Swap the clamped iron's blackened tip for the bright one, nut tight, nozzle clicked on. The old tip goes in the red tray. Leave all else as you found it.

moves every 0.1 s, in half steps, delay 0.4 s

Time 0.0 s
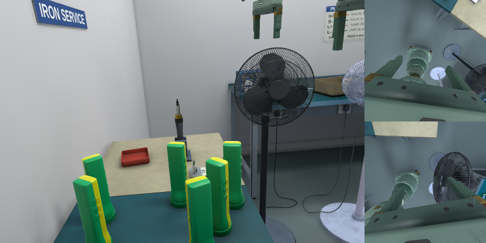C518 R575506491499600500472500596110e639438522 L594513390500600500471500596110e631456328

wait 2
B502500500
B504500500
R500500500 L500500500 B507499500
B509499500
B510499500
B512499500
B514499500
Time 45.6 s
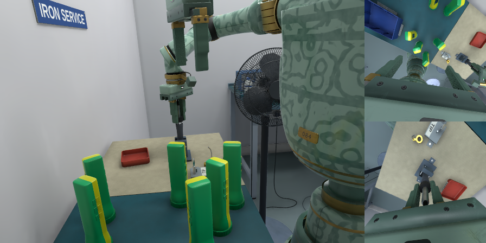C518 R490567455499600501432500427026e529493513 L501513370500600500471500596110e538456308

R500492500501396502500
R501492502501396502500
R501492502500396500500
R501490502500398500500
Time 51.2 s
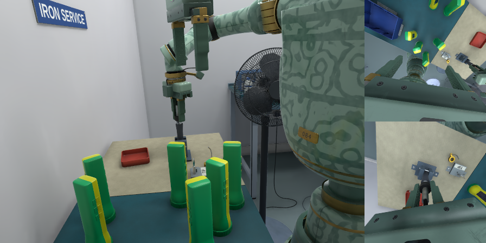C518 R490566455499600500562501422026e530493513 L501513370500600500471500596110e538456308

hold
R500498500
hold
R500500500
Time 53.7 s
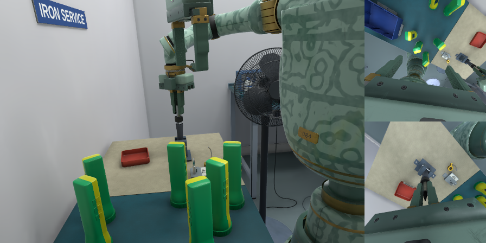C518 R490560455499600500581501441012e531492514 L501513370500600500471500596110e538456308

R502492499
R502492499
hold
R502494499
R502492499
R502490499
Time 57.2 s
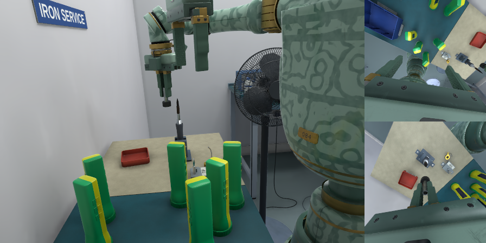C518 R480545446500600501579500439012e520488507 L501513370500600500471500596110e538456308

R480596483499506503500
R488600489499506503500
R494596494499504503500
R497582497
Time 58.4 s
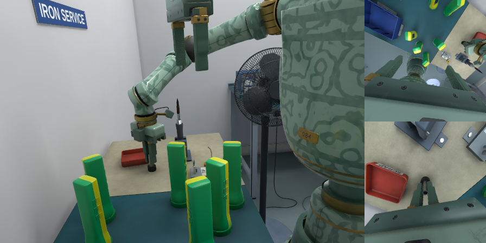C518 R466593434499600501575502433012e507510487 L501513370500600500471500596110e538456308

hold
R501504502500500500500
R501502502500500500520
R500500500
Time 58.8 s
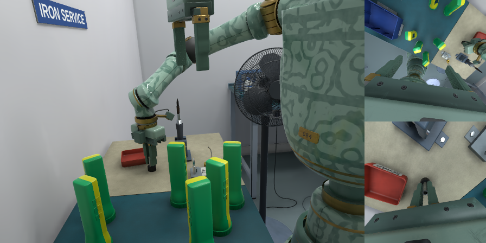C518 R466595434499600500575501433012e507511486 L501513370500600500471500596110e538456308

hold
hold
hold
hold
R501476502
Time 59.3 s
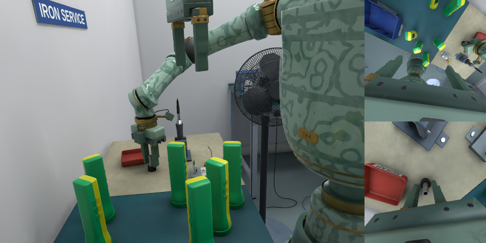C518 R466595434499600500575501433032e507511487 L501513370500600500471500596110e538456308

R503448501
R508426504500502500500
R513412508
R525408519499504498500
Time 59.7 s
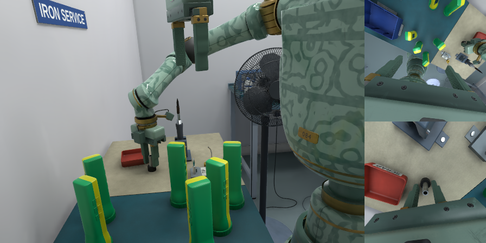C518 R466595434499600500575501433032e507511487 L501513370500600500471500596110e538456308

R537412530499506498500
R546418538502506499500
R551422543502506499500
R554426546499506498500
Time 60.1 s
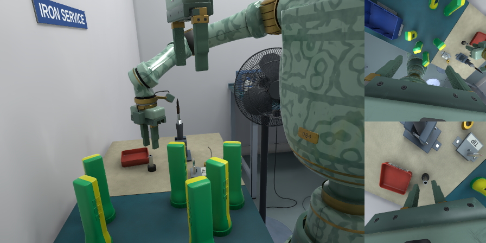C518 R468578436498600500574501433032e509504492 L501513370500600500471500596110e538456308

R556430545499506498500
R556434543501506497500
R551442541501506497500
R536470528
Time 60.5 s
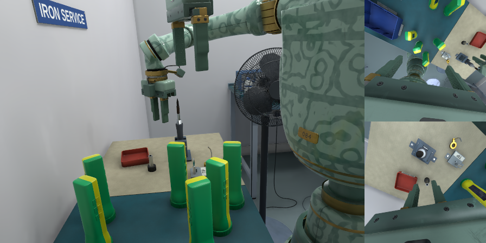C518 R478560444498600500571502429032e516495503 L501513370500600500471500596110e538456308

R520502517
R509534508
R503552501
R502544499
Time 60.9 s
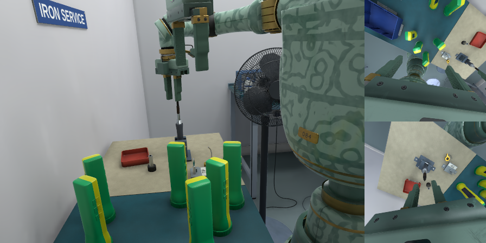C518 R488547453498600500568502426032e529490513 L501513370500600500471500596110e538456308

R502530499
R503516501
hold
hold
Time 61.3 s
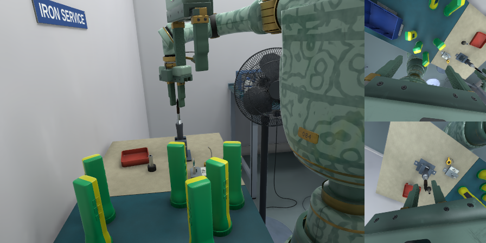C518 R490553455499600500567501426032e531491514 L501513370500600500471500596110e538456308

R500498500500500500468
hold
hold
hold
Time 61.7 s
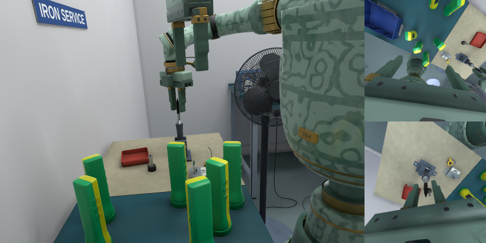C518 R490558455499600500568501426032e531492514 L501513370500600500471500596110e538456308

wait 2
R500488500
R500476500
R500468500
R500464500
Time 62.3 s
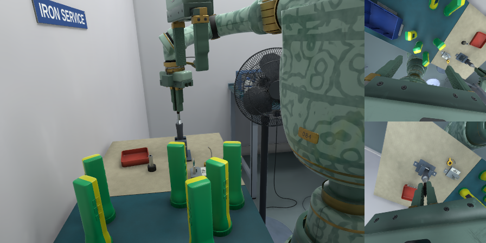C518 R490557455499600500568501426009e531492514 L501513370500600500471500596110e538456308

R500460500
R500464500
R502482499
hold
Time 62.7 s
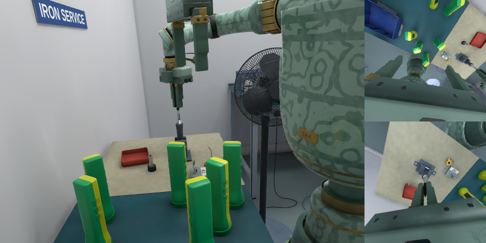C518 R490554455499600500567501426009e531491514 L501513370500600500471500596110e538456308

R500504500
hold
hold
hold
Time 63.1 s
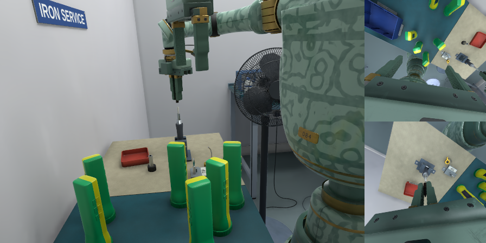C518 R490548455499600500568501426009e531490515 L501513370500600500471500596110e538456308

R483510499
R460522498e477502486
R441536498500504500500e466504477
R428548498
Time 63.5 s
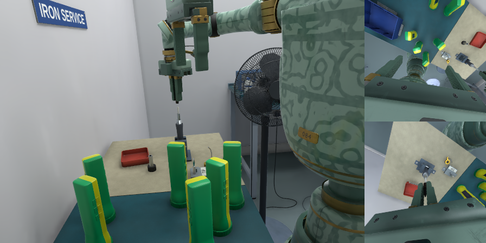C518 R490549455499600500567501426009e531490515 L501513370500600500471500596110e538456308

R424554499501504502500
R424554499499504503500
R424556497499504503500
R424556497501504502500
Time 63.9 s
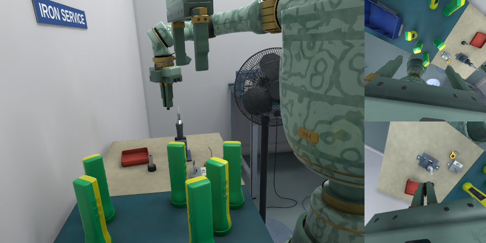C518 R480555455500600501566501425009e527491512 L501513370500600500471500596110e538456308

R424558499501504502500
R430558499501504504500
R447550498499504504500
R466538498
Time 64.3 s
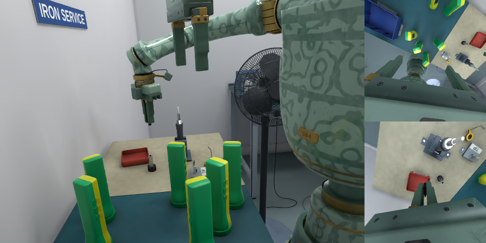C518 R463567454500600500564500423009e517496503 L501513370500600500471500596110e538456308

R484520501
hold
hold
R502498499
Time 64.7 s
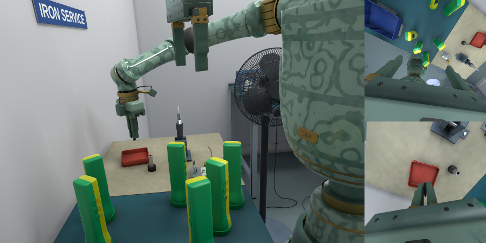C518 R450579454499600500562500421009e509502493 L501513370500600500471500596110e538456308

hold
hold
R511494503e503488510
R521494506
R521512506
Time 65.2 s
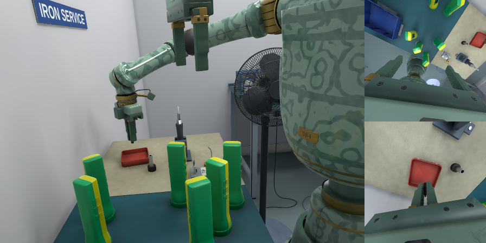C518 R449581454499600500562501421009e508504491 L501513370500600500471500596110e538456308

R514536506
R508554504
R504562501
R502552499
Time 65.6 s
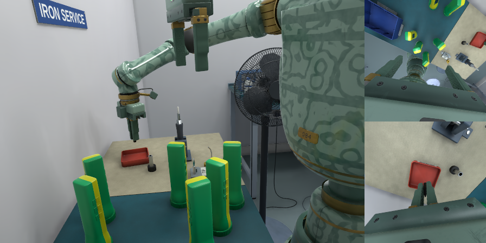C518 R451580455498600500562501421009e509502493 L501513370500600500471500596110e538456308

R502536499500500500500
R500524500
R500516500
R500508500
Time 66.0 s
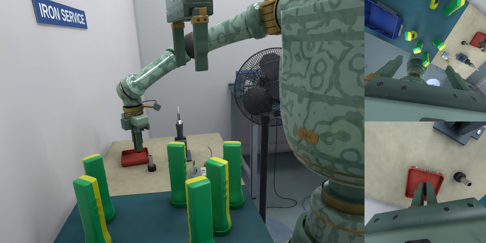C518 R453593455499600500562501421009e509507492 L501513370500600500471500596110e538456308

hold
hold
hold
R503502501
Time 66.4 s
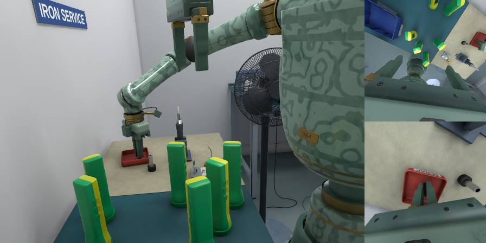C518 R453597455499600500562501421009e509510489 L501513370500600500471500596110e538456308

R503500501500500500514
hold
hold
hold
hold
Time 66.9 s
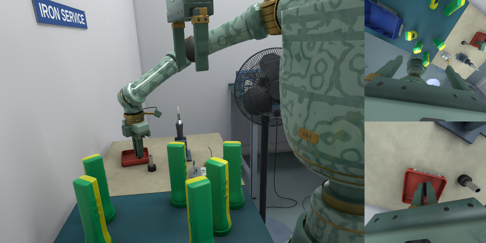C518 R453597455499600500562501422009e509510489 L501513370500600500471500596110e538456308

hold
hold
hold
hold
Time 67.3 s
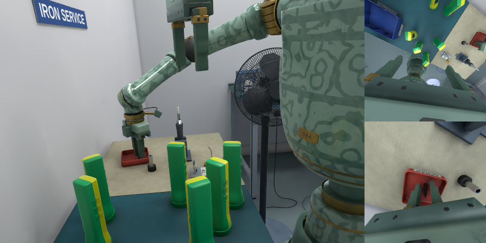C518 R453597455499600500562501422023e509511490 L501513370500600500471500596110e538456308

hold
hold
R500474500
R500446500500500500511
R503424497500498500500
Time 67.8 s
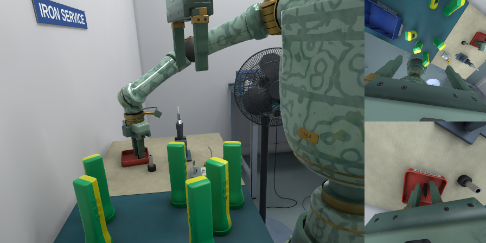C518 R453597455499600500562501421023e509510490 L501513370500600500471500596110e538456308

R510412493
R524416478500496500500
R542430461500494500500e505464517
R561456447501494497500
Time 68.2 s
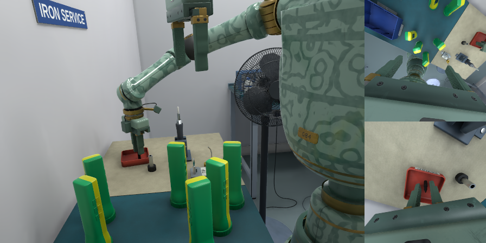C518 R453593455499600500562501421023e510508492 L501513370500600500471500596110e538456308

R572482437501494497500
R577502432499494498500
R579512431499494498500
R579516433
